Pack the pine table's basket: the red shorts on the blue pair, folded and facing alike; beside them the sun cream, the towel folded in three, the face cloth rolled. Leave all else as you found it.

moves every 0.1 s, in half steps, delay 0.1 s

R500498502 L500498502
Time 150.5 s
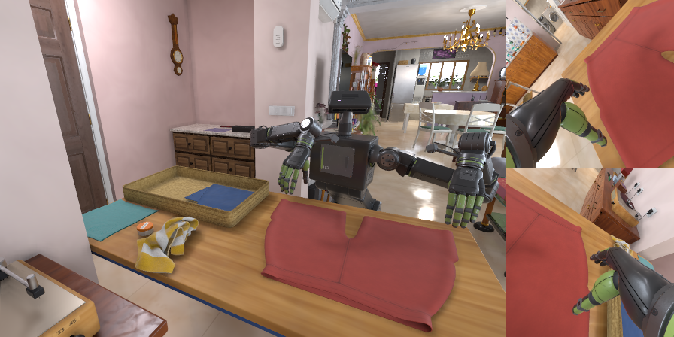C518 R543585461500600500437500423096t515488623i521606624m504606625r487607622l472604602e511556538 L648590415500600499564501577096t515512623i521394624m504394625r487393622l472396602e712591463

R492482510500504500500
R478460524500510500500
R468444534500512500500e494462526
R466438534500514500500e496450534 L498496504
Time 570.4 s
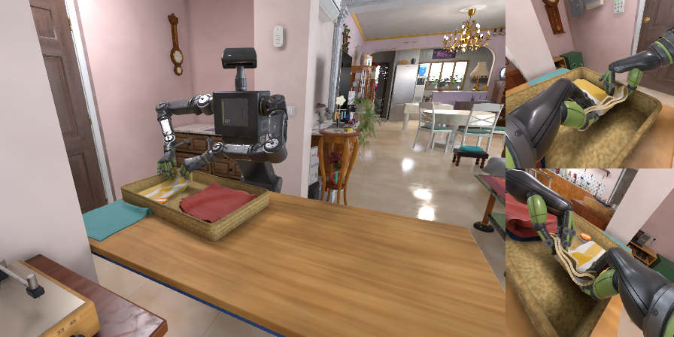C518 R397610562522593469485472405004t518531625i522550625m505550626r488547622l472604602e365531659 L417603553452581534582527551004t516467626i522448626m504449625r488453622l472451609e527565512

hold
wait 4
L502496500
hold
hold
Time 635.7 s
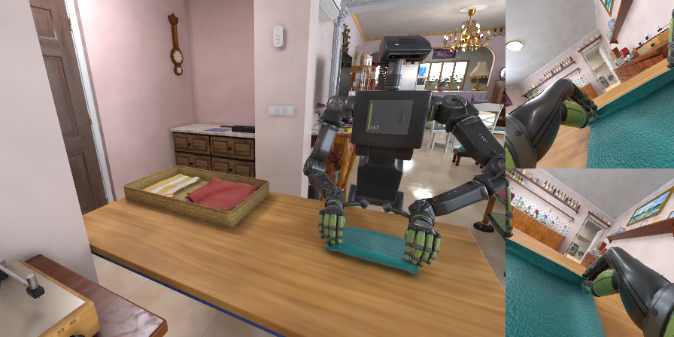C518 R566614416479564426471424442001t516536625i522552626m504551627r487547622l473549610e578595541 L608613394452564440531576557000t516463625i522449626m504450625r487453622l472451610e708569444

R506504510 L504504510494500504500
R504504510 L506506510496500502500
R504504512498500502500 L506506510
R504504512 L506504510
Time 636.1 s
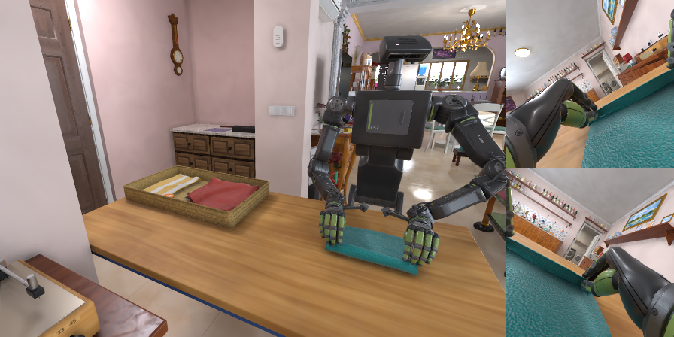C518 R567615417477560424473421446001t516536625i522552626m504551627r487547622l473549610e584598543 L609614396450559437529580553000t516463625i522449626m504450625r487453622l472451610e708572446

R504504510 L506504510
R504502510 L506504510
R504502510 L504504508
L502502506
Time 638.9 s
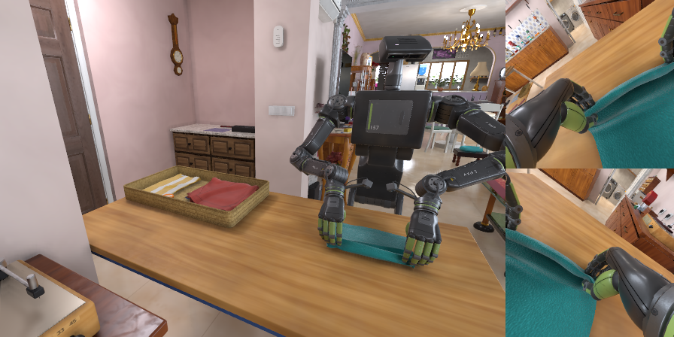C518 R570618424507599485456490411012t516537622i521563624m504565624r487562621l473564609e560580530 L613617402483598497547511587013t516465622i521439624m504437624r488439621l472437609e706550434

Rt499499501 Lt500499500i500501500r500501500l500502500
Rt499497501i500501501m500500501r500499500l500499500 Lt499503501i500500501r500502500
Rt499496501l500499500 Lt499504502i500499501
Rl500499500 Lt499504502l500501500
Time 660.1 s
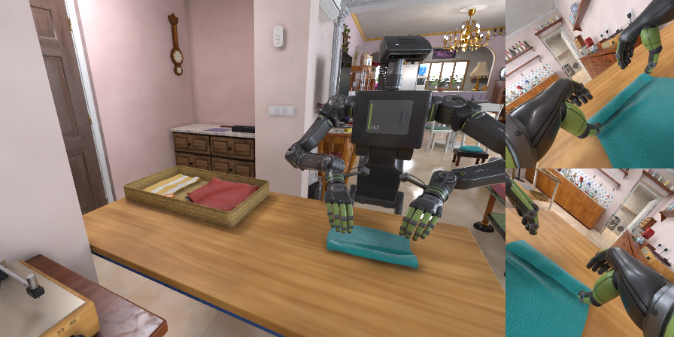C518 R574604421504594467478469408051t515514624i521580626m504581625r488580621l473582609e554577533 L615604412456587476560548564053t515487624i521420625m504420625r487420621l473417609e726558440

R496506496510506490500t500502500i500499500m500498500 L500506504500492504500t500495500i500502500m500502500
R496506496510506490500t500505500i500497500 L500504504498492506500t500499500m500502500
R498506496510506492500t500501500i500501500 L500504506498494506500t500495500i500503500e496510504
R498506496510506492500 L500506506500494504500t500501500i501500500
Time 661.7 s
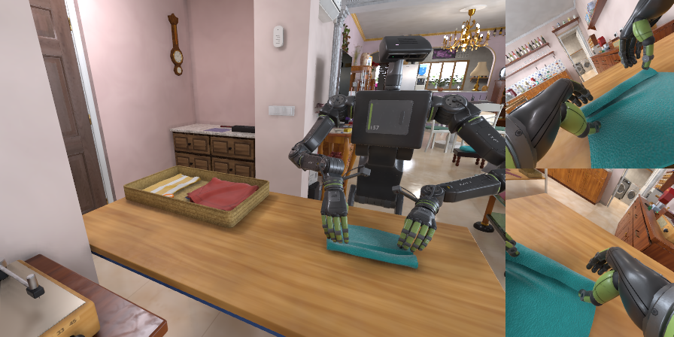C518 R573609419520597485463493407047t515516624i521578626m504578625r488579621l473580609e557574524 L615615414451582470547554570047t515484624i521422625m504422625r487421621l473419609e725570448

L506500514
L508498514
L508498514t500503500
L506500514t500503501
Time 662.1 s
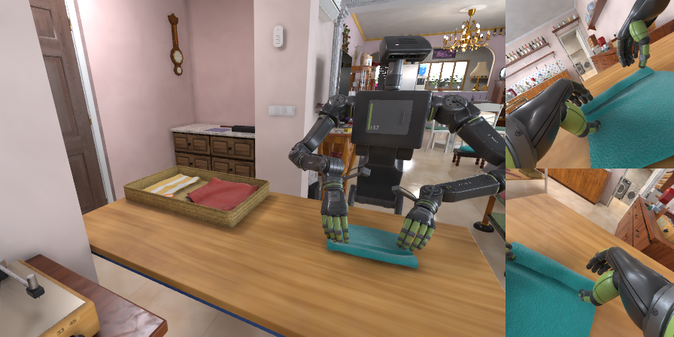C518 R573609419520597485463493407047t515516624i521578626m504578625r488579621l473580609e557574524 L616615416451582470547554570046t515483624i521422625m504422625r487421621l473419609e726571448

L506500514
L506496512t500503501
L502488506502500498500t500504500
L496480500506500496500
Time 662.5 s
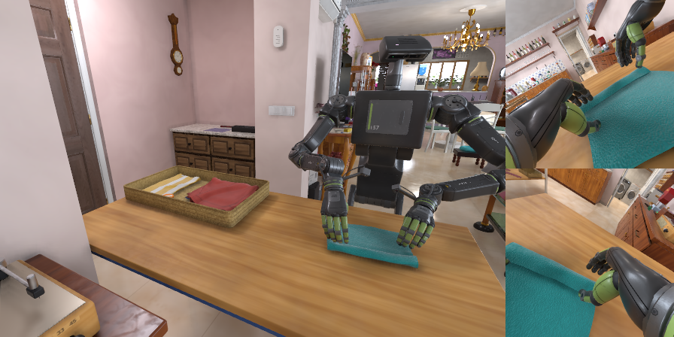C518 R573609419520597485463493407047t515516624i521578626m504578625r488579621l473580609e557574524 L617615419451582470547554570046t515483625i521422625m504422625r487421621l473419609e727571449

L492472496508500494500
L492474498508500494500t500499500
L494482500e492484486
L498492502e496490492
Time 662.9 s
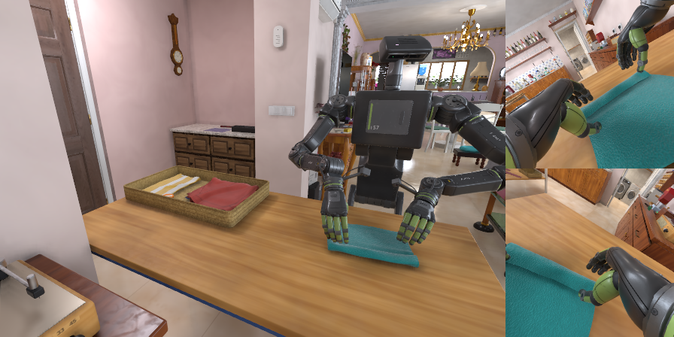C518 R573609419520597485463493407047t515516624i521578626m504578625r488579621l473580609e557574524 L616611418454585474548549573049t515486625i521422625m504422625r487421621l473419609e726567446

hold
hold
R502500502 L492496492506498498500t500503500i500497500m500498500r500497500l500497500
R502502502 L484496484514496494500
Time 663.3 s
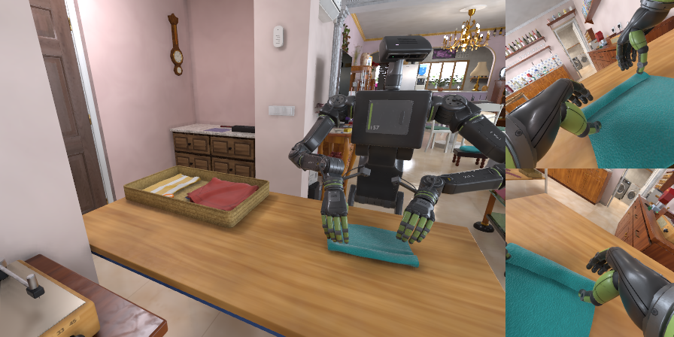C518 R573609419520597485463493407047t515516624i521578626m504578625r488579621l473580609e557574524 L616610418454585474549548573048t515485625i521422625m504422625r487421621l473419609e726566445

R500502502 L480494480516494492500r500498500
R500502504 L480494480516494492500t500501500
R500502504 L480494482518496492500
R502502504 L480494480518496492500
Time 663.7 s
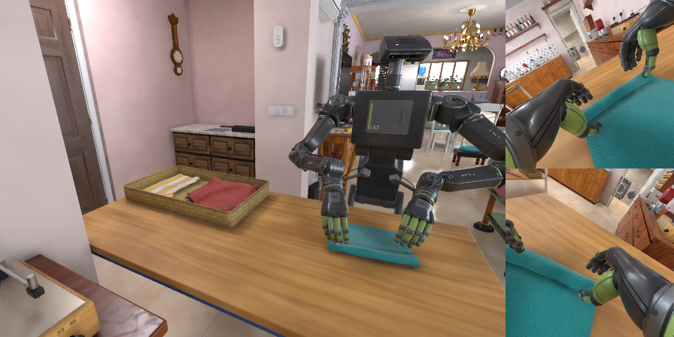C518 R573610419520597485463493407047t515516624i521578626m504578625r488579621l473580609e557575524 L612610414459590483548537579053t515487625i521420625m504420625r487419621l473417609e720563442

R502502504 L480492480516494494500
R502504502 L482494480516494494500
R500504502498500500500 L482494480516494492500e464474482
R502504504 L482496480516496492500
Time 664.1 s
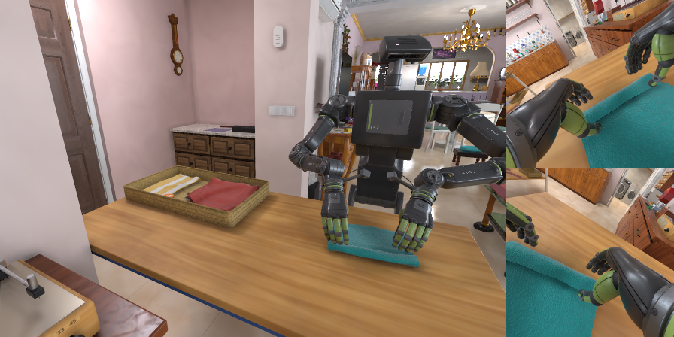C518 R573611419520597485463493407047t515516624i521578626m504578625r488579621l473580609e558575525 L608610410465593493547524585053t515487625i521420625m504420625r487419621l473417609e713559438

R500508504 L488506488512498494500
R502514502 L496518496508498496500
R502518502 L502524500506500496500
R502518502 L500526500504500498500
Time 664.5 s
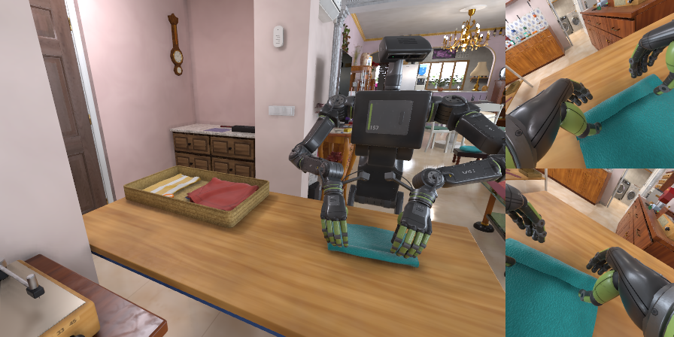C518 R573614419520597484463492407047t515516624i521578626m504578625r488579621l473580609e558576525 L605612407470595502545513588053t515487625i521420625m504420625r487419621l473417609e707556436

R500518502 L500526500504500498500
R500518502 L500522500506500498500
R500512502 L500512500504500498500
hold
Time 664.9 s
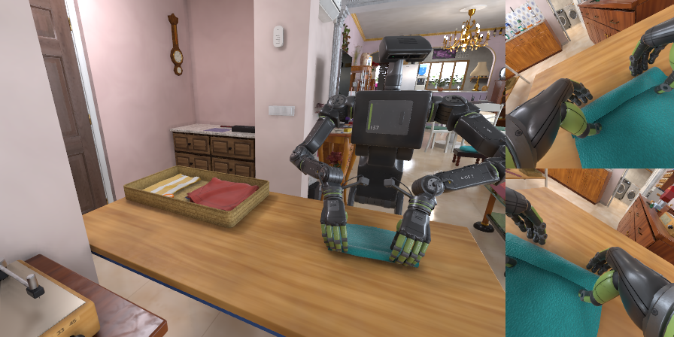C518 R573618419520597484463493407047t515516624i521578626m504578625r488579621l473580609e559578526 L605617407471596506546509588053t515487625i521420625m504420625r487419621l473417609e705558437

hold
hold
hold
R502496506490498504500t500506500i500494500m500494500r500494500l500494500 L502498504490500504500t500494500i500506500m500506500r500506500l500505500
R504492508478498508500t500512500i500488500m500488500r500488500l500488500 L504496508482500508500t500488500i500512500m500512500r500512500l500511500
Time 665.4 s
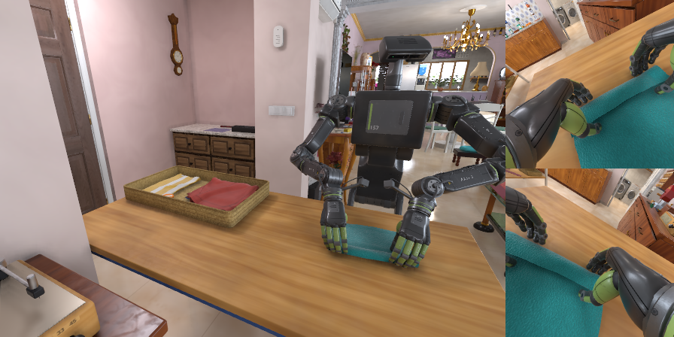C518 R573619419520597483464491407047t515516624i521577626m504578625r488579621l473580609e559578526 L605618406472596505546509588053t515487625i521420625m504420625r487419621l473417609e705558437

R504492510474500510500t500512500i500488500m500488500r500488500l500488500e500518536 L506494512478500512500t500488500i500512500m500512500r500512500l500511500
R504492510474500510500t500505499i500497499m500499499r500493500l500494500 L506494510478500512500t500499500i500501500m499500500r500506500l500506500
R504496510476500510500t501510498i500495499m500497499r500494500l500494500 L504496510478500510500t500494499i500503500m500501500r500505500l500506500
R504498510478500508500t501514496i500493498m500496499r500495500l500495500 L504498510478500510500t501488497i500506499m500503499r500505500l500506500
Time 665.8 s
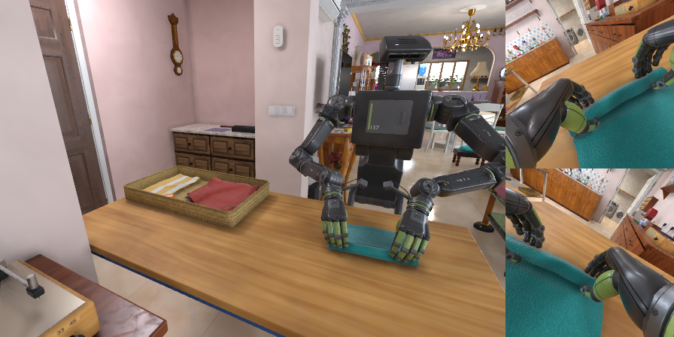C518 R573617420512593466465472410025t515527624i521567625m504568625r488566621l472568609e559582533 L606617408464593490545526586034t515478625i521429625m504429625r487431621l472428609e709563440

R504498510478500508500 L506498510480500512500t501484496i500509498m500506498
R504498510478500508500i500495499r500497500l500498500 L506498510480500512500i500507498m500505499r500503500l500503500e514524518
R506498510478500508500t500502500m500498500r500497500l500498500 L506498512478500510500t500493498i500504499m500504499r500503500l500503500e510522518
R504498510480500508500t500499501l500498500 L504500510480500510500t500497500m500502500
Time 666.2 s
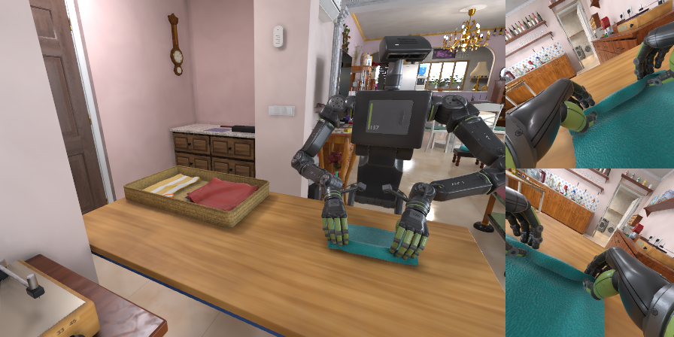C518 R574617422507587451468456416007t516540621i521560624m504563624r488561621l472563609e563587540 L607617409456587476542543580012t516463621i521438623m504434624r487436621l472434610e713569444

R502500508488500506500t499497501i500500501r500498500l500497500 L502500506488500506500i500502500m500502500r500502500l500502500
Rt499496502r500498500 Lt500501501r500502500l500502500
Rt499496502i500501501l500498500 Lt500503501i500500501m500501501r500503500l500502500
Rt500496501r500498500 L502498502t499504502i500499501l500502500
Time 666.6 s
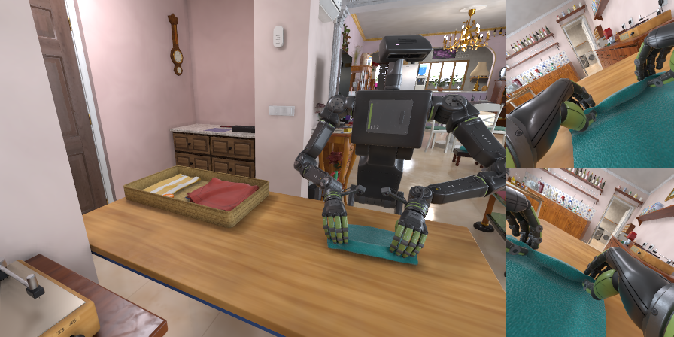C518 R574617423504583445469449420009t515536623i521560625m504562624r488558621l472560609e567590544 L607617410454583470540550577008t516462621i521440623m504437624r487439621l472437609e714572447

Rt500498501m500500501l500498500 Lt499505502i500498501l500502500
Rr500498500 Lr500502500
Rt500499500 Lt500503501l500502500
R502496500t500499500m500499500 Lm500501500
hold
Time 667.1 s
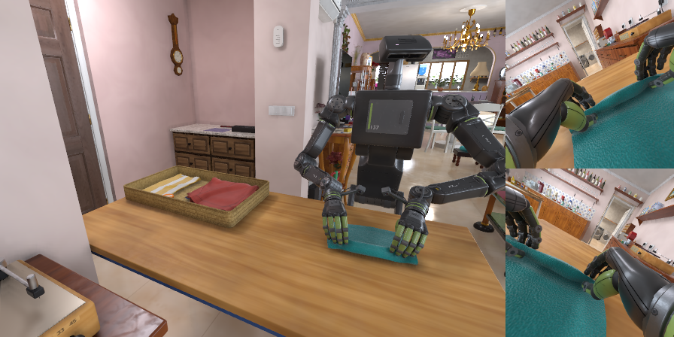C518 R574617423504583445469449420013t515534624i521560625m504562625r488556621l472558609e567590544 L607617410454583470540550577015t515467624i521438625m504437625r487442621l472440609e714572447

Lt500501500
Lt500501500
Lt500501500r500501500
hold
R502496504502500498500t500499500i500501500m500501500r500501500l500501500 L502496504504500500500t500501500m500499500r500499500
R504496510508500494500t500496500i500503500m500503500r499506500l500505500 L504496508510500496500t500503501i500497501m500497501r500495500l500495500
R506496512514500494500t500494500i500506500m500506500r500508500l501508500 L506496510512500494500t500505501i500495501m500495501r500491500l500493500
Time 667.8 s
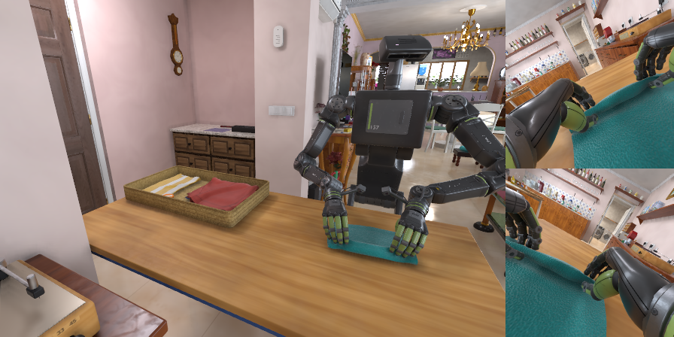C518 R574617423505584446469450419014t515532624i521561625m504561625r488556621l472559609e567590544 L607617410454584472540548578017t515469624i521438625m504437625r487442621l472440609e714572446

R506498514518500494500t500494500i500507500m500506500r500509500l501509500 L508496512514500494500t500505500i500495500m500495500r500491500l500490500
R506496514520500492500r500508500l500508500 L508494512518500492500i500497500m500497500l501493500
R506494512522500490500 L506492512520500488500r500497500
R506490512524500490500 L506490510524500488500
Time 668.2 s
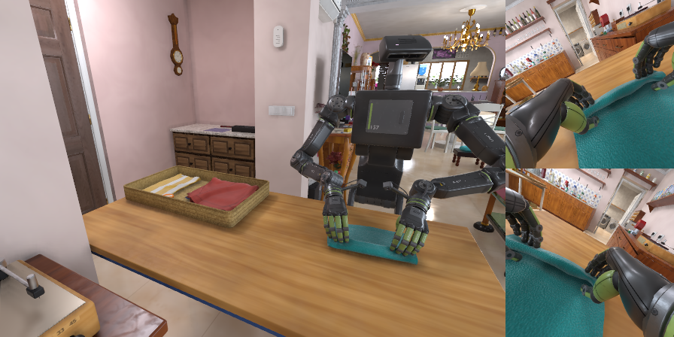C518 R576617426510590458466464413026t515526624i521568625m504568625r488567621l473569609e562587543 L609616413459590482543536583027t515474624i521433625m504432625r487433621l472430610e715568444

R506490512526500490500 L506490510526500488500
R506490512526500492500 L506488512524502488500e490464476
R506492512524500492500e482476472 L504490514522502488500
R506492512522500492500 L506494512520500488500
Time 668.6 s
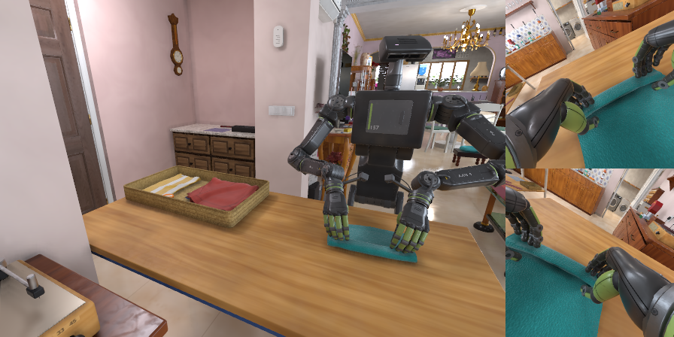C518 R577615429517596476464483408027t515526624i521568625m504568625r487569621l472570609e558583538 L610615416468595499546517587027t515474624i521432625m504432625r487432621l473430610e714562440

R504492512522500492500 L506494512520500490500
R506494512520500492500 L506494512518500490500
R508496512514500494500 L506494512514500492500
R508496512510500496500 L506496514512500494500
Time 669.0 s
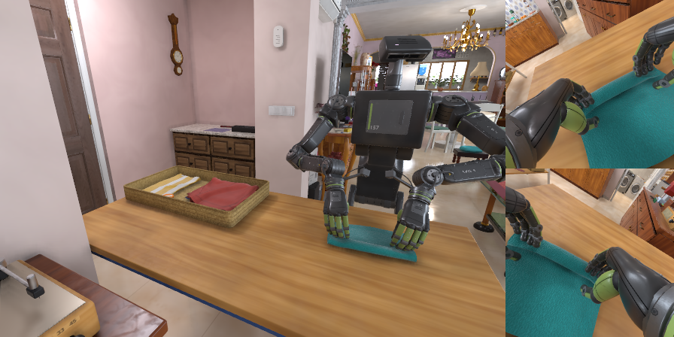C518 R579615431523597490463499407027t515526624i521568625m504568625r487569621l472570609e556579533 L612614418475596512546501589027t515474624i521432625m504432625r487432621l473430610e712557437

R508496512510500496500 L506496512510500496500
R506496510508500496500 L504496510508500496500
hold
hold
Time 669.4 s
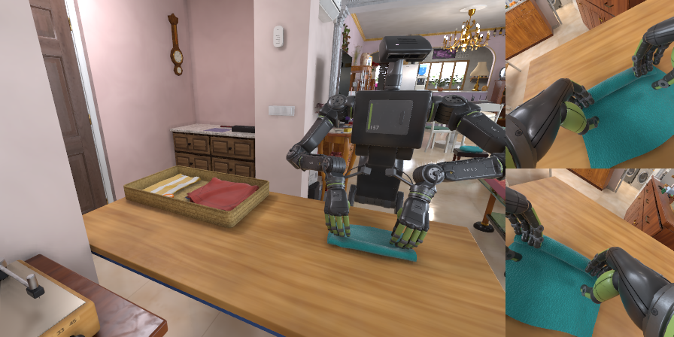C518 R580615434525597496463506407027t515526624i521568625m504568625r487569621l472570609e556578532 L613614421479596519546493588027t515474624i521432625m504432625r487432621l473430610e712556436

hold
hold
R500486502498498502500t500493500i500507500m500507500r500507500l500507500
R500476502496498504500t500488500i500512500m500512500r500511500l500512500
R496480496494500504500r500510500
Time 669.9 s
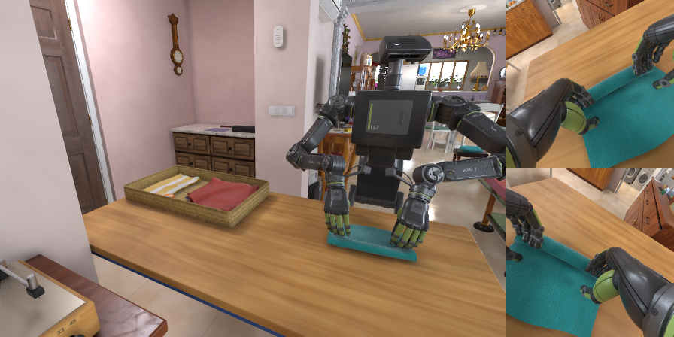C518 R580613434525597496464505407034t515523624i521572625m504571625r487572622l472574609e555578532 L613614421479596519546493588027t515474624i521432625m504432625r487432621l473430610e711556436

R492492486494500504500r500506500
R490498482494500502500
R490498482494500502500
R490498482494500502500
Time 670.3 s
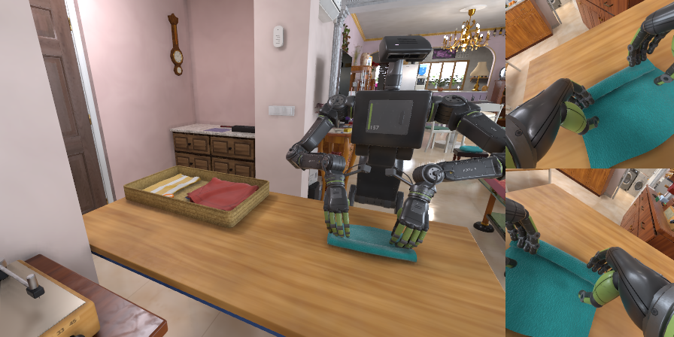C518 R578612430522597492464500407051t515514624i521580625m504580625r487580622l472582609e555577531 L613614421479596519546493588027t515474624i521432625m504432625r487432621l473430610e711556436

R490498482494500502500t500500501
R494506488494500502500
R498516496
R502522498496500502500
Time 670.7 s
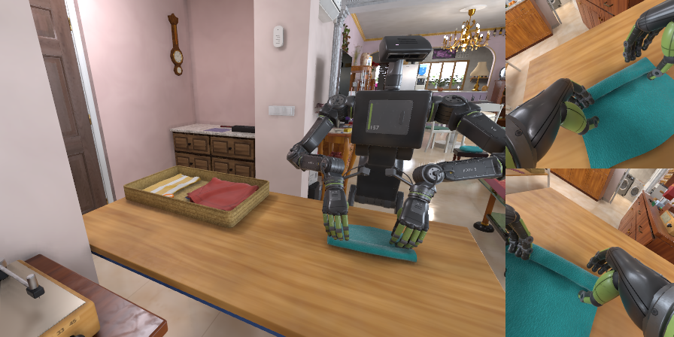C518 R576613427521597488464496407051t515514625i521580625m504580625r487580622l472582609e556577530 L613614421479596519546493588027t515474624i521432625m504432625r487432621l473430610e711556436

R502520498
R502520500
R502518498496500500500
hold
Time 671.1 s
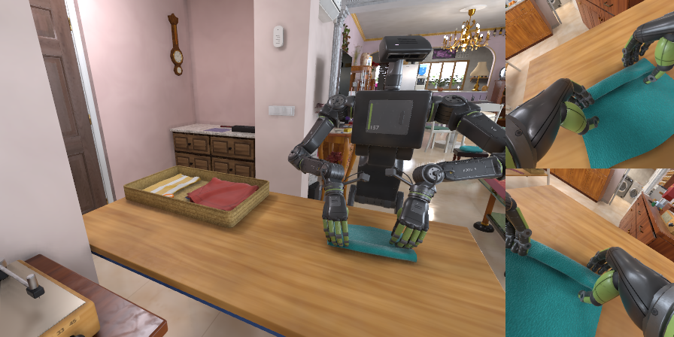C518 R576618426520597486464494407051t515514625i521580625m504580625r487580622l472582609e558579530 L613614421479596519546493588027t515474624i521432625m504432625r487432621l473430610e711556436

R500502502
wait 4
R500500502
hold
hold
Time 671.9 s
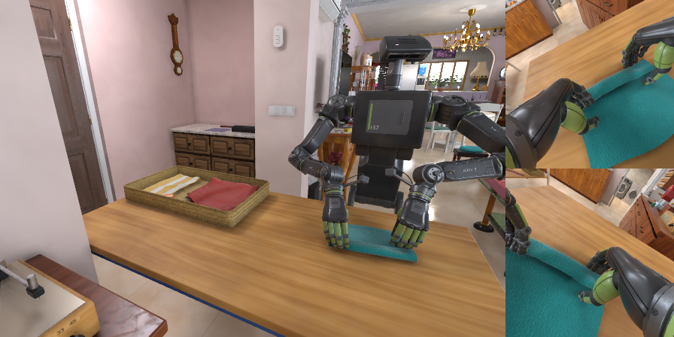C518 R576619426520597485464493407051t515514625i521580625m504580625r487580622l472582609e558580531 L613614421479596519546493588027t515474624i521432625m504432625r487432621l473430610e711556436

hold
L502486504496500502500t500512500i500488500m500488500r500489500l500489500
L502474504492500504500t500513500i500486500m500487500
L498478492492500504500m500489500r500489500l500490499
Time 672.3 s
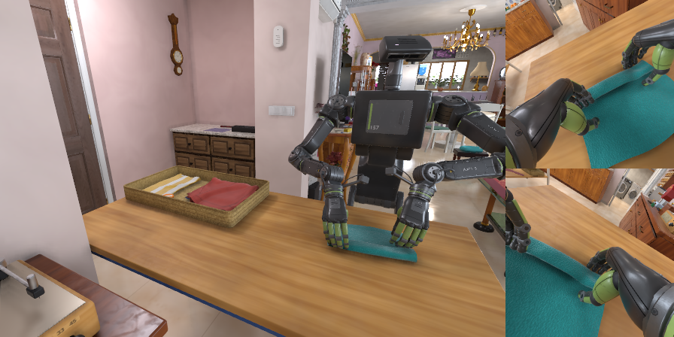C518 R576619426520597485464493407051t515514625i521580625m504580625r487580622l472582609e558580531 L613612421478596517546495589038t515480624i521427626m504426626r487426622l473424610e712556436

L490490480494500504500t500505500r500494500l500495499
L486498474494500502500i500499500l500497500
L486498472494500502500
L486496474494500504500e486494496
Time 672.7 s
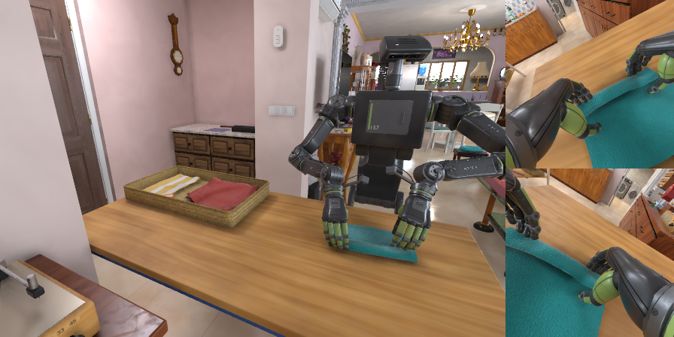C518 R576619426520597485464493407051t515514625i521580625m504580625r487580622l472582609e558580531 L611611416476596512546500589054t515488624i521419625m504419625r487418622l473416609e711555436

L488498476494500504500
L492506486
L496516496496500502500
L498522500496500502500
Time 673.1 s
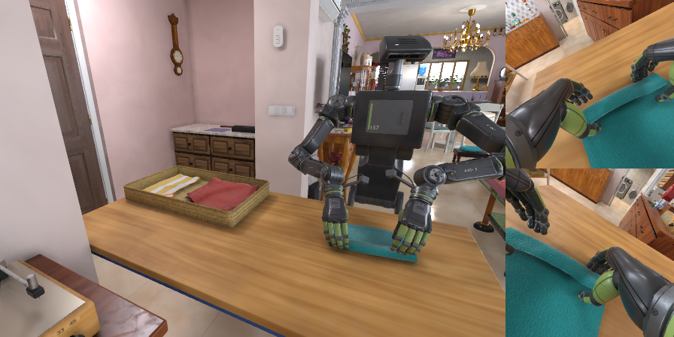C518 R576619426520597485464493407051t515514625i521580625m504580625r487580622l472582609e558580531 L608612412474596509546504588054t515488624i521419625m504419625r487418622l473416609e709555436

L500522502496500502500
L500522502496500502500
L500520502496500502500
hold
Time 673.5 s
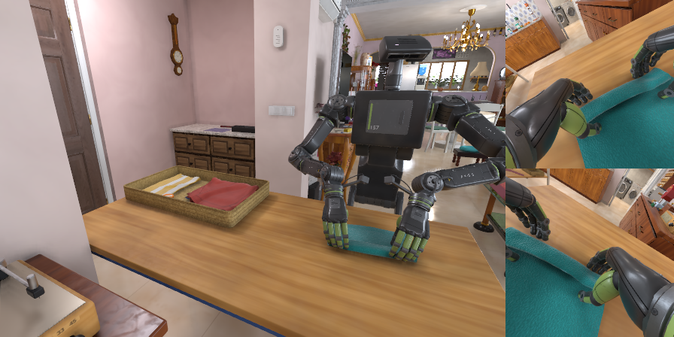C518 R576619426520597485464493407051t515514625i521580625m504580625r487580622l472582609e558580531 L608617411472596507547507588054t515488624i521419625m504419625r487418622l473416609e708558437

hold
hold
hold
R502496504490502506500t500506500i500494500m500494500r500494500l500494500 L502496502490500506500t500493500i500506500m500506500r500506500l500505500
R502492506478502510500t500512500i500488500m500488500r500488500l500488500 L502494502480498510500t500487500i500512500m500512500r500512500l500511500
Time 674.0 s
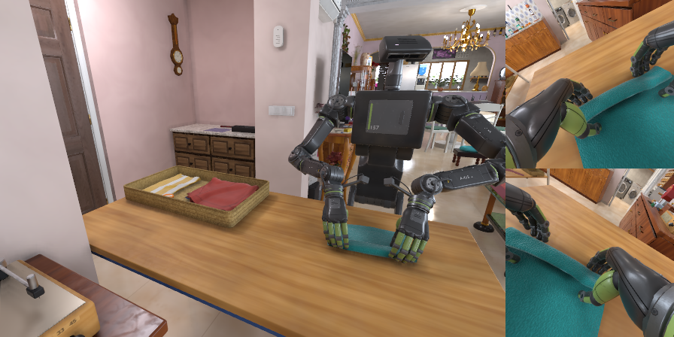C518 R576619426520597484464492407051t515514625i521580625m504580625r487580622l472582609e558580531 L608618411471596505546509588054t515488624i521419625m504419625r487418622l473416609e708559438

R504490508474500510500i500488500 L504494504476498512500i500512500m500512500r500512500l500511500
R504492508474500510500t500505499i500498500m500499500r500495500l501495500 L502494504474500512500t500497500i500502500m500501500r500506500
R504496508472500510500t501510497i500496499m500498499r500495500l501495500 L504496508474500512500t501492499i500504499m500502499r500506500l500506500
R504498508472500510500t501515496i500493499m500496499r500495500l500495500 L504496510474500512500t501487497i500507498m500503498r500505500l500506500e514528520
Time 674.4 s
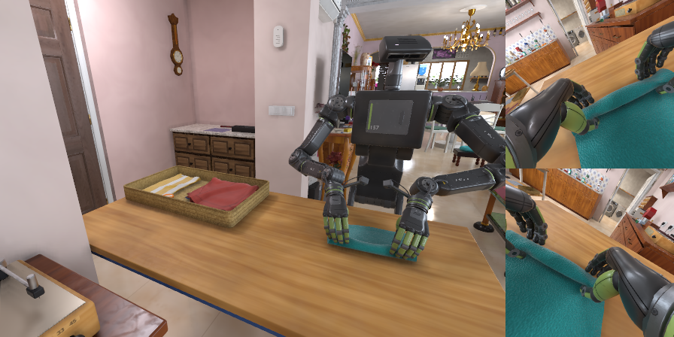C518 R576617426512593466465472411031t515525624i521570625m504571625r487569622l472571609e560584538 L608617411463592488544529585033t515477624i521429626m504429626r487430622l473428609e712565441

R504496510472500510500t501513497 L506498510474500514500t501486497m500505499e514528522
R506496510472500510500 L506498512474500514500i500506499m500504499r500503500
R504498510472500510500i500497500m500497500r500497500l500498500 L506500512474500514500t500495499m500503500r500503500l500502500
R506498510476500510500t499498501i500499500r500497500l500497500 L504498510476500512500t500498500i500502500m500503500r500503500l500503500
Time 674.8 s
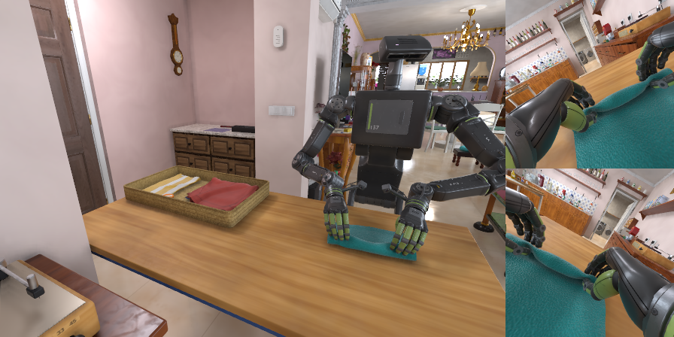C518 R577617427505585447468451419011t516538621i521562624m504566624r487564622l472566609e565590547 L609616413454584471540549578013t516463621i521437624m504434624r487435622l472433610e716571446

R506496510492500504500t499496502i500501500m500499500r500497500 L506494510492500504500t500501501i500500501r500503500
R504492510510500496500t499495502r500497500l500497500e476486494 L506492510510500496500t500504502l500503500
R502490508518500492500t500496502e460474484 L506490510518500492500m500501501r500503500l500503500
R504490508520500492500t500497501i500501501m500500501 L506490510520500490500t499504501
